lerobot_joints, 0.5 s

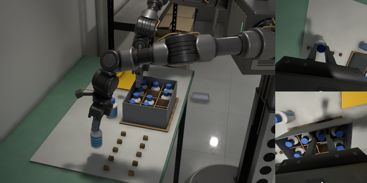R joints 99 -2 -119 81 -62 13 11, 545 -27 975, 1 0 -100, -30 -95 0, 33. L joints 97 22 -126 47 -55 24 -73, 726 348 1003, 20 -6 -98, -29 -96 0, 26. Torso joints 827. Base. Camera 620 1438 1824, -4 -85 -52, -100 3 2
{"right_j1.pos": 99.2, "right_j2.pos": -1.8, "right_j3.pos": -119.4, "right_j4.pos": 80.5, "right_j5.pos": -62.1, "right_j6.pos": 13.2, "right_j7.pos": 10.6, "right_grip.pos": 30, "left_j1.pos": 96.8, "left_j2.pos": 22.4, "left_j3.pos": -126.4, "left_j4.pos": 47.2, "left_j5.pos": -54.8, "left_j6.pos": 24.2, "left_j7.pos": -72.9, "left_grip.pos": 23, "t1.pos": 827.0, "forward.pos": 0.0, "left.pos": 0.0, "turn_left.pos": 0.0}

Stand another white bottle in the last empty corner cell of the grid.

{"right_j1.pos": 102.2, "right_j2.pos": -3.0, "right_j3.pos": -123.4, "right_j4.pos": 72.8, "right_j5.pos": -60.5, "right_j6.pos": 12.7, "right_j7.pos": 0.3, "right_grip.pos": 54, "left_j1.pos": 107.1, "left_j2.pos": 31.1, "left_j3.pos": -114.9, "left_j4.pos": 79.5, "left_j5.pos": -66.6, "left_j6.pos": 11.1, "left_j7.pos": -57.5, "left_grip.pos": 15, "t1.pos": 826.2, "forward.pos": 0.0, "left.pos": 0.0, "turn_left.pos": 0.0}
